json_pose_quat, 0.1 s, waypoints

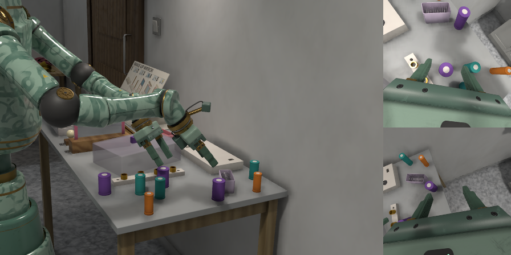R 625 -312 177, 62 6 -79, 11 -99 1, 73. L 537 -96 98, 49 -31 -81, -52 -85 1, 73. Base. Camera 282 -1509 634, 23 93 -28, 97 -23 3
{"right": {"position": [0.625, -0.312, 0.177], "rotation": [0.014, -0.943, -0.052, -0.327], "gripper": 0.073}, "left": {"position": [0.537, -0.096, 0.098], "rotation": [0.087, 0.916, -0.258, 0.294], "gripper": 0.073}, "base": [0.000, 0.000, 0.000]}

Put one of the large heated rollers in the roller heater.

{"right": {"position": [0.625, -0.311, 0.177], "rotation": [0.015, -0.944, -0.051, -0.327]}, "left": {"position": [0.538, -0.099, 0.053], "rotation": [0.088, 0.916, -0.258, 0.294]}}
